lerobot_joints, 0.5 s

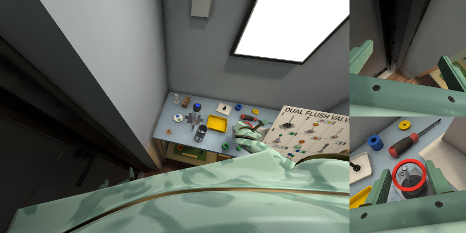R joints -25 40 -12 118 0 -93 -58, 301 -471 106, 46 -68 -57, -83 -56 0, 57. L joints -43 19 -23 113 -52 -48 -83, 211 242 24, 76 20 -61, 25 -97 -1, 110. Torso joints 497. Base. Camera 92 -15 671, 53 -11 -84, -21 -98 0
{"right_j1.pos": -24.7, "right_j2.pos": 40.3, "right_j3.pos": -11.6, "right_j4.pos": 117.5, "right_j5.pos": 0.3, "right_j6.pos": -93.2, "right_j7.pos": -58.0, "right_grip.pos": 52, "left_j1.pos": -43.0, "left_j2.pos": 18.8, "left_j3.pos": -23.4, "left_j4.pos": 113.1, "left_j5.pos": -51.6, "left_j6.pos": -48.0, "left_j7.pos": -83.0, "left_grip.pos": 100, "t1.pos": 497.5, "forward.pos": 0.0, "left.pos": 0.0, "turn_left.pos": 0.0}

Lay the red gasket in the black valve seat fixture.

{"right_j1.pos": -23.2, "right_j2.pos": 39.6, "right_j3.pos": -14.5, "right_j4.pos": 112.0, "right_j5.pos": -3.2, "right_j6.pos": -89.2, "right_j7.pos": -56.3, "right_grip.pos": 46, "left_j1.pos": -43.0, "left_j2.pos": 18.7, "left_j3.pos": -23.4, "left_j4.pos": 113.0, "left_j5.pos": -51.7, "left_j6.pos": -48.0, "left_j7.pos": -83.0, "left_grip.pos": 100, "t1.pos": 497.4, "forward.pos": 0.1, "left.pos": -0.1, "turn_left.pos": 0.0}
